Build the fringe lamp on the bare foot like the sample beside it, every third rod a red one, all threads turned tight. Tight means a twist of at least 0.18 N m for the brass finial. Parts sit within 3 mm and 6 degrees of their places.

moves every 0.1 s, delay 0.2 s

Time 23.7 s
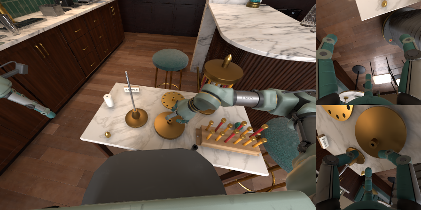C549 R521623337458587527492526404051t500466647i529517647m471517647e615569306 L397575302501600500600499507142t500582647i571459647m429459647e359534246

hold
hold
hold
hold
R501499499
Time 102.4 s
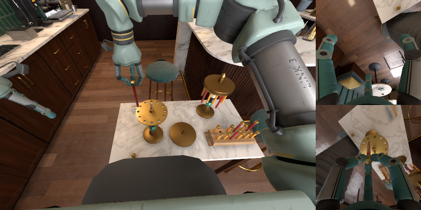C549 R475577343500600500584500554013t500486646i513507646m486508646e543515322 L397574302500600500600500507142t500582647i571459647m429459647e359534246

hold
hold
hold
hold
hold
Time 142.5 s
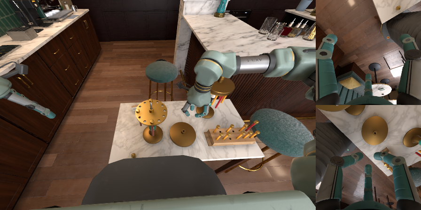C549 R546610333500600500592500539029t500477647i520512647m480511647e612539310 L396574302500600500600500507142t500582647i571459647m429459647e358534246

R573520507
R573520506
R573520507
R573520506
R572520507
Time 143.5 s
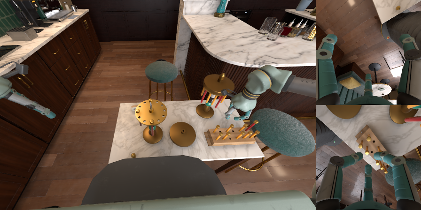C549 R601626340499600500592500539029t500477647i520512647m480511647e636549281 L396574302500600500600500507142t500582647i571459647m429459647e358534246

R572519507500500499500
R572519507
R572519507e498507506
R570519506e496505510
R561516505e493506513
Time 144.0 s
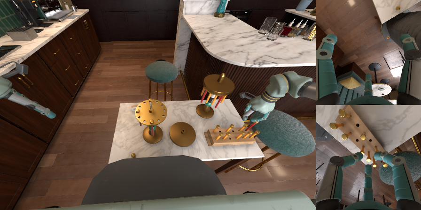C549 R629635343500600500592501538029t500477647i520512647m480511647e638552277 L396574302500600500600500507142t500582647i571459647m429459647e357534246

R549512504e494509513
R531506502e495506511
R516503501e496503508
Re498502504
hold
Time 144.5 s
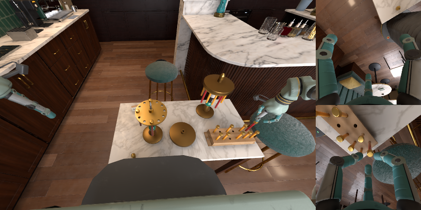C549 R647640345500600500592500539029t500477647i520512647m480511647e636554281 L396574302500600500600500507142t500582647i571459647m429459647e357534246

hold
hold
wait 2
R498498499
hold
hold
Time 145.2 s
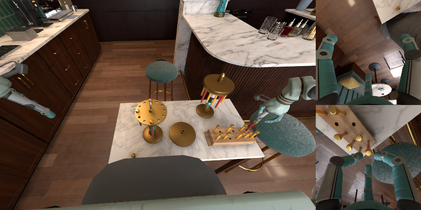C549 R648640345500600500592500539029t500477647i520512647m480511647e636554281 L396574302500600500600500507142t500582647i571459647m429459647e357534246

hold
hold
R499507500
R499516500t500504500i497498500m504498500
R499524500t500505500i496497500
R499525500t500505500m504498500
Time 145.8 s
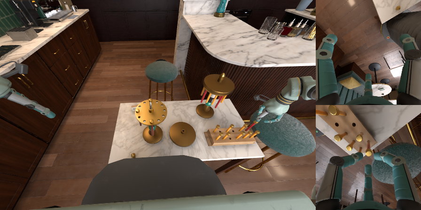C549 R647641346500600500592500538028t500478647i519511647m481511647e636555281 L396574302500600500600500507142t500582647i571459647m429459647e358534246

R499518500t500505500i496498500m505498500
Rt500505500i496498500m504498500
Rt500505500i496498500m505497500
Rt500502499i497498498m503498498
Rt500506496i491495494m509494494
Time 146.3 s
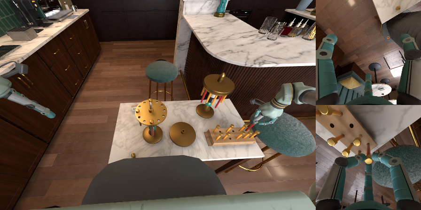C549 R647648346500600500592500539016t500485647i515509647m486508647e634558283 L396574302500600500600500507142t500582647i571459647m429459647e358534246

R500500499t500511494i485491491m515491491
Rt500513494i484491491m516491491
Rt500512494
R500497499
R500485499
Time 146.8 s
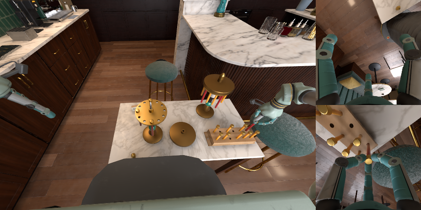C549 R647648346500600500592500539013t500486646i514508646m487507646e634558284 L396574302500600500600500507142t500582647i571459647m429459647e358534246

R500470499
R499451499
R497436498
R493428498
R487425498
R478427499
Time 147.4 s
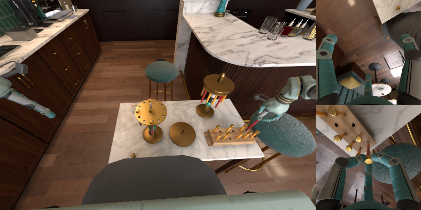C549 R647634346500600500592500539013t500486646i514508646m487507646e637551279 L396574302500600500600500507142t500582647i571459647m429459647e357534246

R470430499
R460436499
R451443499
R443451498
R436459499e493481510
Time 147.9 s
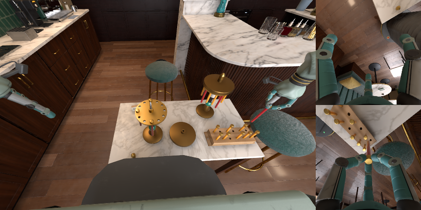C549 R637607346500600501592500539013t500486646i514508646m487507646e638542275 L396574302500600500600500507142t500582647i571459647m429459647e357534246

R431467499e490481516
R429472499e488481519
R427477498
R427478498m516492491
R426479498
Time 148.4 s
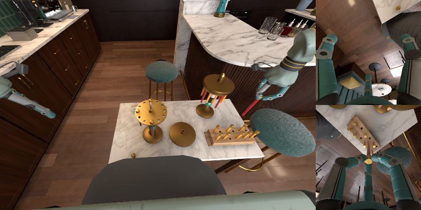C549 R612594346501600500592499539013t500486646i514508646m487507646e635536280 L396574302500600500600500507142t500582647i571459647m429459647e358534246

R427479498
R427480498
R427480499
R427480499
R426479499
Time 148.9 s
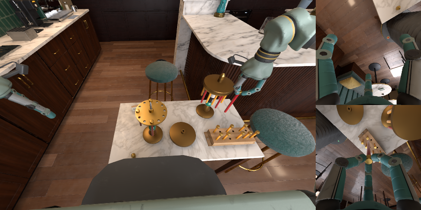C549 R584586346501600500592499539013t500486646i514508646m488507646e626530292 L396574302500600500600500507142t500582647i571459647m429459647e358534246

R426479498
R427479498
R427480498
R427480498
R427480499
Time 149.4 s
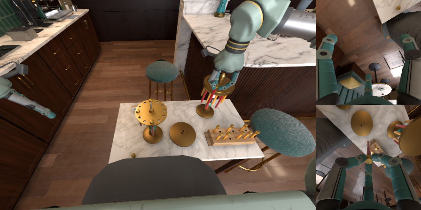C549 R556578345501600500592499539013t500486646i514508646m488507646e611523306 L396574302500600500600500507142t500582647i571459647m429459647e358534246

R427479499
R428480499
R429483498
R434499498
R443516498
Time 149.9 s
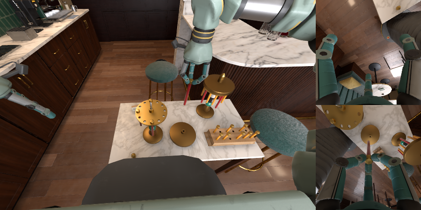C549 R527571345501600500592499538013t500486646i514508646m488507646e588517317 L396574302500600500600500507142t500582647i571459647m429459647e358534246

R461531499
R479535499
R493526499
hold
hold
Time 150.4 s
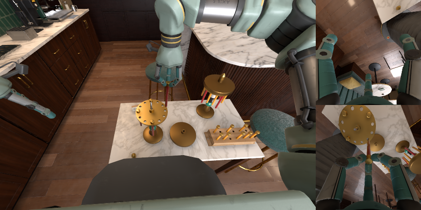C549 R509578345501600500592499538013t500486646i514508646m488507646e576522323 L397574302500600500600500507142t500582647i571459647m429459647e359534246

hold
hold
hold
hold
hold
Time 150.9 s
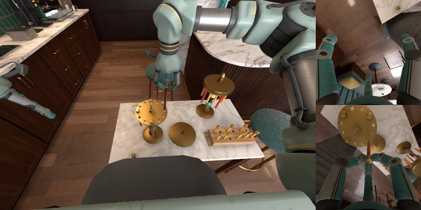C549 R509581345500600500592500539013t500486646i514508646m488507646e576523323 L396574302500600500600500507142t500582647i571459647m429459647e358534246

R503499499
R504500499
hold
hold
hold
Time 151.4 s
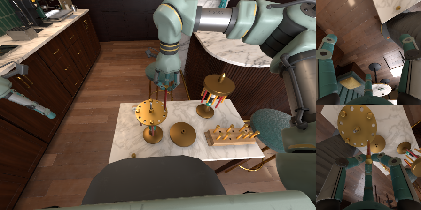C549 R509581345500600500592500539013t500486646i514508646m488507646e576523323 L396574302500600500600500507142t500582647i571459647m429459647e358534246

hold
R501500498
R501502497
R501503497
R501504497i485491492m516493491
R501505498
R501505498
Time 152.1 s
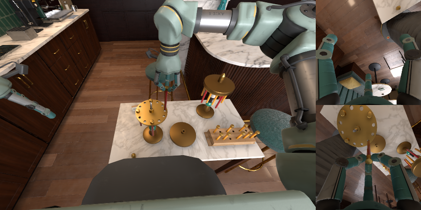C549 R509582345500600500592500539013t500486646i514508646m488507646e577524323 L396574302500600500600500507142t500582647i571459647m429459647e358534246

R501506498
R501505498
R501504499
hold
hold
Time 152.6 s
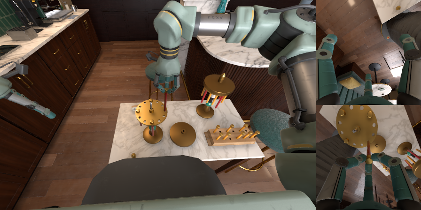C549 R509585345500600500592500539013t500486646i514508646m488508646e577525324 L396574302500600500600500507142t500582647i571459647m429459647e358534246

hold
R501510498
R501521498
R502537499
R502547499
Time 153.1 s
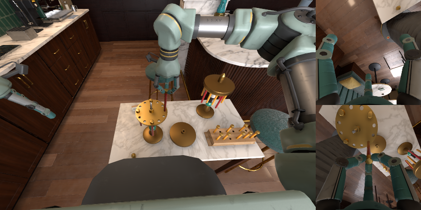C549 R509587345500600500592500538013t500486646i514508646m488508646e577527324 L396574302500600500600500507142t500582647i571459647m429459647e358534246

R502554499
R501556499
R501553499
R501547499
R501536499
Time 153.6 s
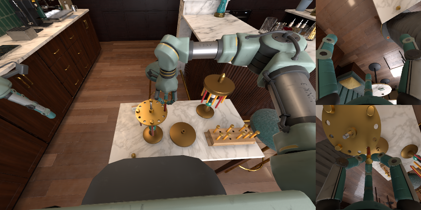C549 R509607345500600500592500538013t500486646i514508646m488508646e577540327 L396574302500600500600500507142t500582647i571459647m429459647e358534246

R501526498t500508496i488493494m512494494
R501515499t500503499i496498498m504498498
Rt500499500i501500500m499500500
R501502499t500498500i502501500m498501500
Rt500497500i502501500m497502500
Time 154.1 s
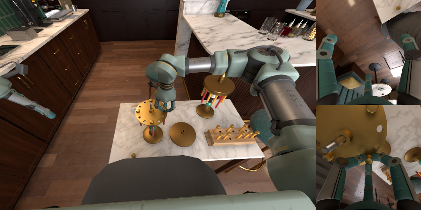C549 R509618345500600500592500539016t500485646i515508647m487508646e576547328 L396574302500600500600500507142t500582647i571459647m429459647e358534246

Rt500496500i503502500m497502500
Rt500495500i503502500m496502500
hold
hold
R501485499t500499500
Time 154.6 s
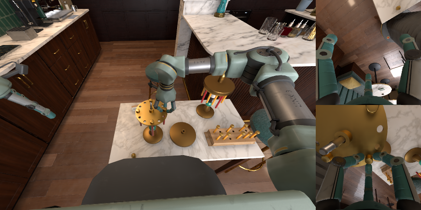C549 R509618345500600500592500539026t500479646i519510647m482511646e576547328 L396574302500600500600500507142t500582647i571459647m429459647e358534246

R504470499m499500500
R513453498
R526449497t500499500m499500500
R544467497
R558493496
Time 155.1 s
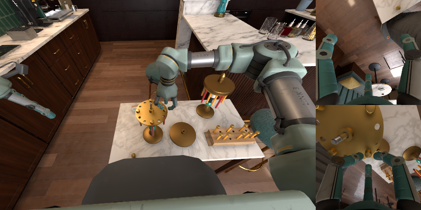C549 R512608345500600500592500539028t500478646i519511647m481511646e580539326 L396574302500600500600500507142t500582647i571459647m429459647e358534246

R567518496
R569532497
R568538497
R567540496
R566541496
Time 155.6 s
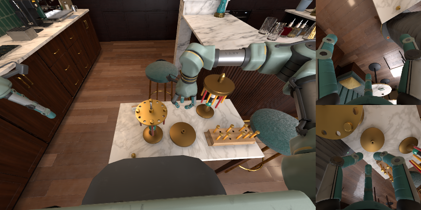C549 R535612344500600500592500539028t500478646i519511647m481511646e600541318 L396574302500600500600500507142t500582647i571459647m429459647e358534246

R566541496
R567542496
R567541496
R568541496500500500500
R567541496
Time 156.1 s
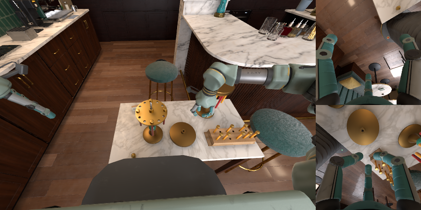C549 R560628344500600500592500539028t500478646i519511647m481511646e617550306 L396574302500600500600500507142t500582647i571459647m429459647e358534246

R567541496
R565540496
R557535497
R546528497
R530517498
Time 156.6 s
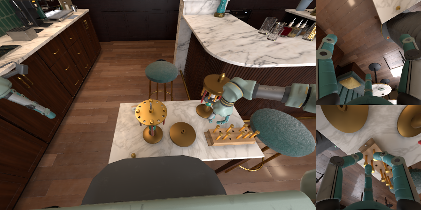C549 R585644343500600500592500539028t500478646i519511647m481511646e628557294 L396574302500600500600500507142t500582647i571459647m429459647e358534246

hold
hold
R501500499
hold
hold
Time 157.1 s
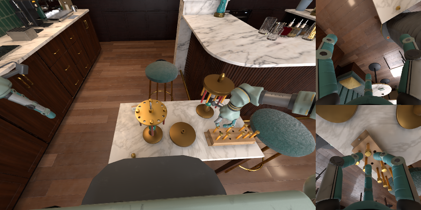C549 R593649343500600500592500539028t500478646i519511647m481511646e630559291 L396574302500600500600500507142t500582647i571459647m429459647e358534246

hold
hold
R499498499
R498498499
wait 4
R500508499
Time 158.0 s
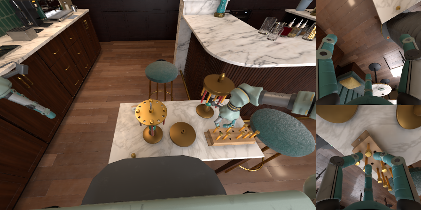C549 R592649343500600500592500539028t500478646i519511647m481511646e630559291 L396574302500600500600500507142t500582647i571459647m429459647e358534246

R500516499t500504500i496498500m503498500
R500524499m504498500
R500524499t500504500i496498500m504498500
R501518499t500504500i495498500m504498500
Rt500504500i496498500m504498500
Rt500504500i496497500m504497500
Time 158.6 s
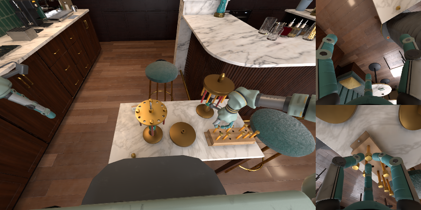C549 R592656343500600500592500539020t500482646i515509647m484509647e628562292 L396574302500600500600500507142t500582647i571459647m429459647e358534246

Rt500502499i497498498m503498498
Rt500506497i491494495m509495495
Rt500511494i485491491m515492491
Rt500512493i484491490m516491490
Rt500512494
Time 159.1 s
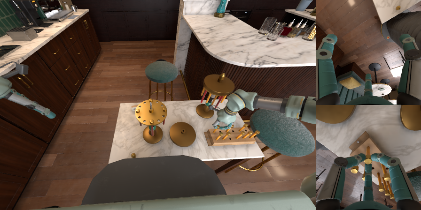C549 R593657343500600500592500539015t500485646i513507646m486508646e628563293 L396574302500600500600500507142t500582647i571459647m429459647e358534246

R500497499t500511495m515491491
R500485499i485492491
R500469499
R499449499
R498434499
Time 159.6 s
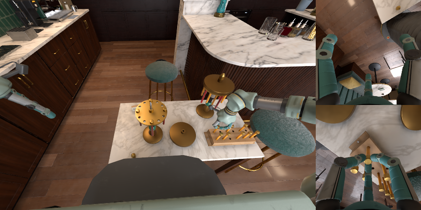C549 R593656342500600500592500539013t500485646i512507646m487507646e629562292 L396574302500600500600500507142t500582647i571459647m429459647e358534246

R495426499
R491423499
R484423500
R478425501
R469428502
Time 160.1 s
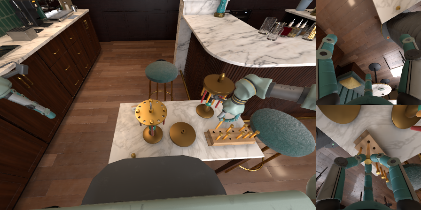C549 R591631343500600500592500539013t500485646i512507646m487507646e632550288 L396574302500600500600500507142t500582647i571459647m429459647e358534246

R462432502
R454437502
R448442502
R441449503
R436455504
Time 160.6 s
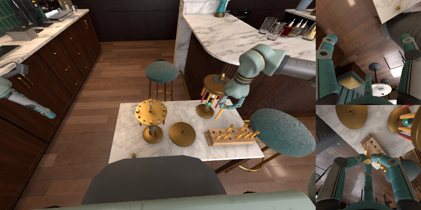C549 R578604344500600500592500539013t500485646i512507646m487507646e626539295 L396574302500600500600500507142t500582647i571459647m429459647e358534246

R432462504
R430467504
R428472504
R427475505
R426476504
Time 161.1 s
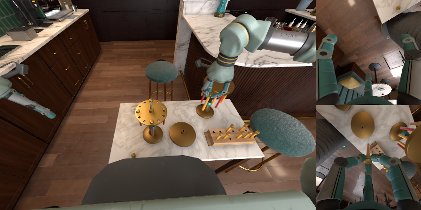C549 R553588346500600500592500539013t500485646i512507646m487507646e610530309 L396574302500600500600500507142t500582647i571459647m429459647e358534246

R426476504
R426476504
R427476505
R427476505
R427477505
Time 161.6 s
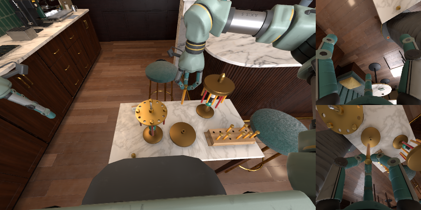C549 R524579348500600500592500539013t500485646i512507646m487507646e586523320 L396574302500600500600500507142t500582647i571459647m429459647e358534246

R427477504
R427479504
R427489504
R430503504
R443527503
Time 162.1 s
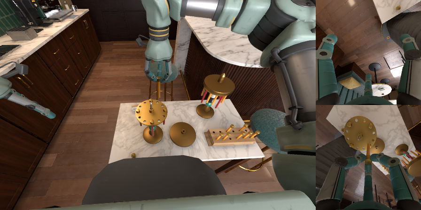C549 R495571350501600500592500539013t500485646i512507646m487507646e558517324 L396574302500600500600500507142t500582647i571459647m429459647e358534246

R460546502
R479553501
R491548500
R499532499
hold
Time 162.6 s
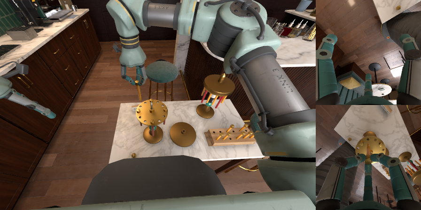C549 R477584351501600500592500539013t500485646i512507646m487507646e543527326 L397574302500600500600500507142t500582647i571459647m429459647e359534246

hold
hold
hold
hold
hold
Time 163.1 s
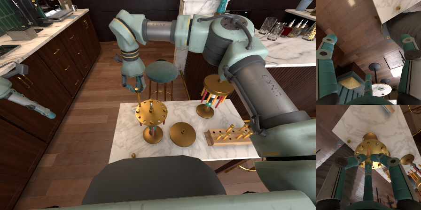C549 R476590351500600500592500539013t500485646i512507646m487507646e543529327 L397574302500600500600500507142t500582647i571459647m429459647e358534246

hold
hold
R503499498
hold
Rt500512494m515492492
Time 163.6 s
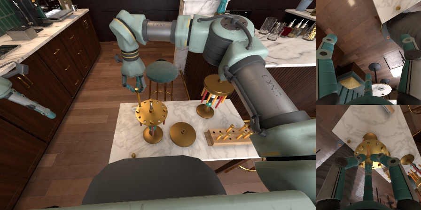C549 R476590351500600500592500539013t500485646i512507646m487507646e543529327 L397574302500600500600500507142t500582647i571459647m429459647e358534246

hold
R502498499
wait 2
R501499499
R501501499
R501503499
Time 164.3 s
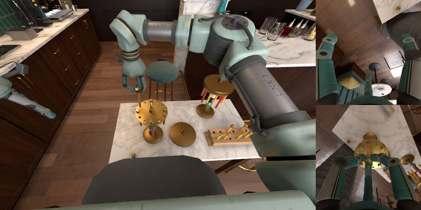C549 R477590351500600500592500539013t500485646i512507646m487507646e543529327 L397574302500600500600500507142t500582647i571459647m429459647e358534246

R501505499
R502505499
R502505498
R502505498
R501505498
